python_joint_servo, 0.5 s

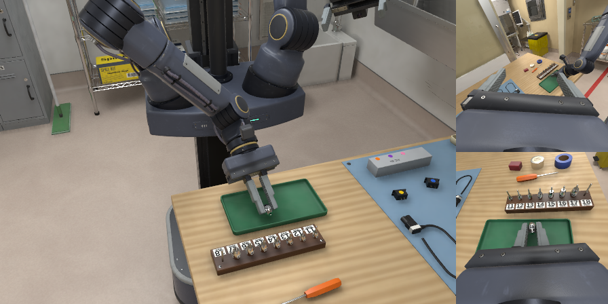R joints -2 60 26 117 33 -56 131, 526 4 32, 78 19 -59, 19 -98 -6, 17. L joints 22 -40 -21 141 60 57 49, 300 250 332, 85 -48 -20, -52 -78 -34, 110. Torso joints 529. Camera 1107 -177 625, -79 14 -60, 19 98 -2
right.servo_j([-0.033, 1.043, 0.450, 2.046, 0.575, -0.975, 2.293])
right.gripper.move(0.017)
left.servo_j([0.380, -0.696, -0.366, 2.460, 1.045, 0.995, 0.852])
left.gripper.move(0.110)
torso.move(0.529)

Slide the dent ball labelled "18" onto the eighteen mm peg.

right.servo_j([-0.023, 0.897, 0.534, 1.946, 1.084, -0.776, 2.193])
right.gripper.move(0.012)
